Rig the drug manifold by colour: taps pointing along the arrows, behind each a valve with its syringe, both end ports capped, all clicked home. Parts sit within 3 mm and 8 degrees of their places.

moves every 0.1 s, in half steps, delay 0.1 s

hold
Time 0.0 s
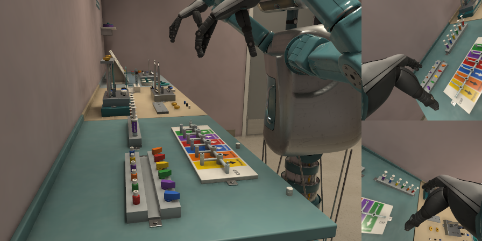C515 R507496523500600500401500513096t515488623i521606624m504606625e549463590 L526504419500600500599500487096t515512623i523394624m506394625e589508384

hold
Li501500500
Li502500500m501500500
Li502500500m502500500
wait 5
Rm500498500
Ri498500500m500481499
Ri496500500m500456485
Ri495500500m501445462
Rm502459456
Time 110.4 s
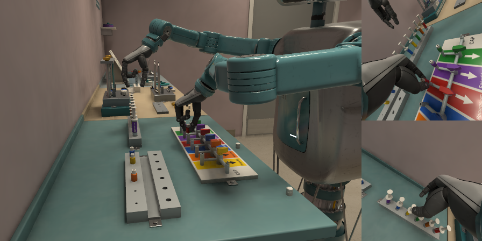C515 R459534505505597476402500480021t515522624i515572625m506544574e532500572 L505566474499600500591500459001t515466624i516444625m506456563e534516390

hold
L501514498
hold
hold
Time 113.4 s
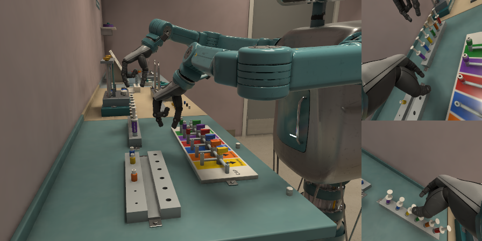C515 R459534505505597476402500480021t515522624i515572625m506544574e532500572 L485559457500600500591500459016t515475624i515431625m507457574e538512379

L422514434
L427516438
L439522447
L460534465
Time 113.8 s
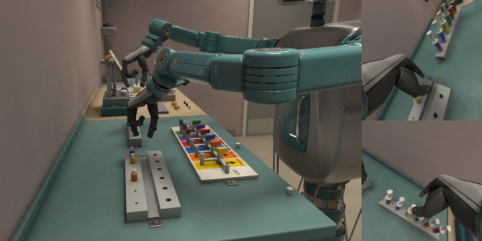C515 R459534505505597476402500480021t515522624i515572625m506544574e532500572 L470562443500600500591500459016t515475624i515431625m507457574e539514377

L479542483
L493544495
L498538499
L500524500
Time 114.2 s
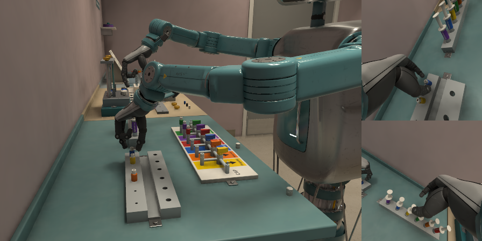C515 R459534505505597476402500480021t515522624i515572625m506544574e532500572 L465570440500600500591500459016t515475624i515431625m507457574e539519378

hold
hold
hold
Lt500496500i500505500
hold
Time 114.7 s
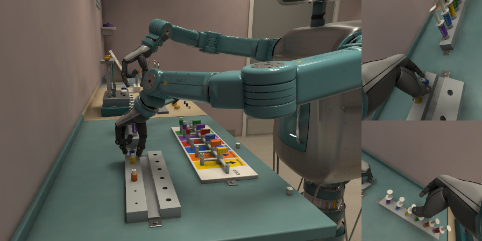C515 R459534505505597476402500480021t515522624i515572625m506544574e532500572 L465572440500600500591500459016t515475624i515431625m507457574e539519378

Li500505500
Lt500497500i500505500
Lt499497500i500505500
Lt500497500i501505500
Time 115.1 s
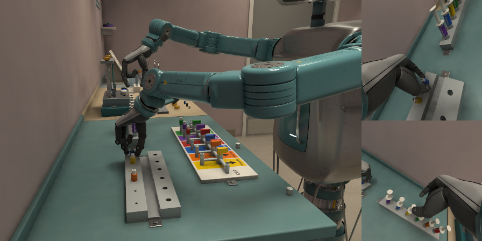C515 R459534505505597476402500480021t515522624i515572625m506544574e532500572 L465572440500600500591500459008t515471624i515438626m507457574e539519378

Lt500497500i501505500
Lt500497500i501505500
Lt500499501i500501500
Lt501492498i501509497m500500499
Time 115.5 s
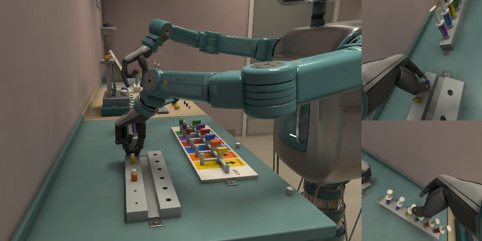C515 R459534505505597476402500480021t515522624i515572625m506544574e532500572 L465572440500600500591500459004t515468624i516442626m507457574e539519378

Lt502482494i503518492m500500497
Lt503475490i505525488
L500492500m500500497
L502476501t503475490i505525489m500500497
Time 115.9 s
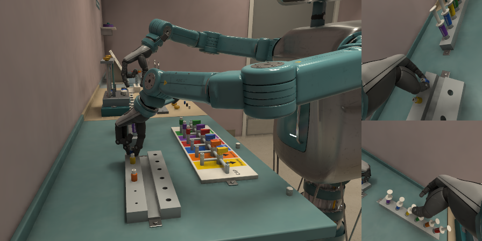C515 R459535505505597476402500480021t515522624i515572625m506544574e532500572 L465572440500600500591500459001t515466624i516444625m507457571e539519378

L511464504m500500497e501476492
L525462512i505525488m500500497
L547466522
L571472533m500500497
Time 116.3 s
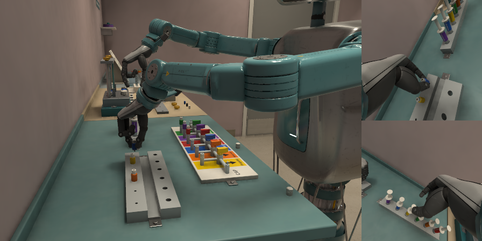C515 R459534505505597476402500480021t515522624i515572625m506544574e532500572 L469565441500600500591500459001t515466624i516444625m507456568e540515376

L588478540
L592484544e505490487
L594486545m500500497e501488496
L594488546e497492503
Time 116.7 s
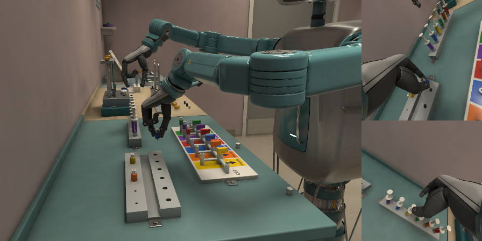C515 R459535505505597476402500480021t515522624i515572625m506544574e532500572 L487561450499600500591501460001t515466624i516444625m507456566e541513373

L588492544e494496510
L579500539m500499499e492500516
L560508527e493504512
L537520516
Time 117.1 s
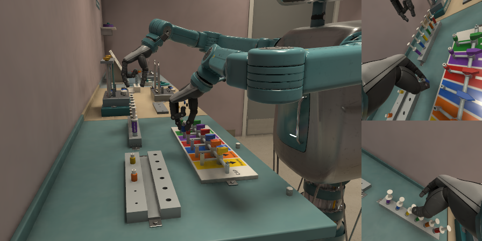C515 R459534505505597476402500480021t515522624i515572625m506544574e532500572 L505560458499600500591501460001t515466624i516444625m507456563e540513376

L514520508
hold
hold
L500500500
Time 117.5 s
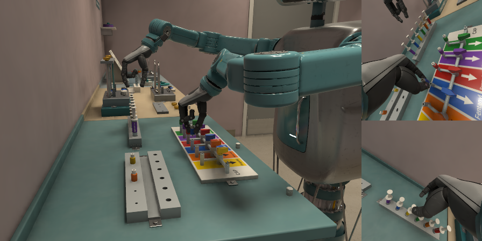C515 R459534505505597476402500480021t515522624i515572625m506544574e532500572 L508563460500600500591500460002t515466624i516444625m507455563e539514376

hold
L500502500
L498506499
L498510499
L498512499
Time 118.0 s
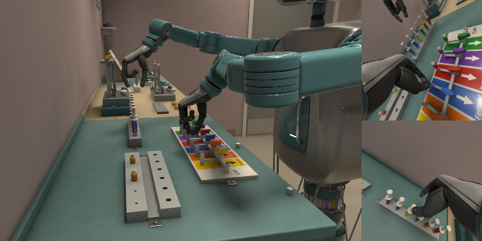C515 R459534505505597476402500480021t515522624i515572625m506544574e532500572 L508564460500600500591500459002t515466624i516444625m507455563e539515376

L500512500
L500512500
L500510500
hold
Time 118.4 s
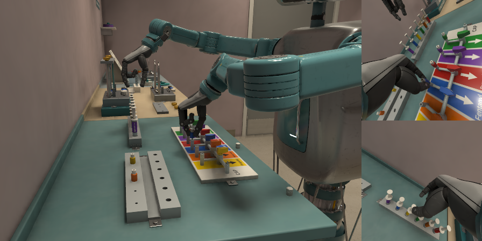C515 R459534505505597476402500480021t515522624i515572625m506544574e532500572 L508565460500600500591500459002t515466624i516444625m507455563e539516376

hold
L501508498
L501512498
L501514498
L501514498
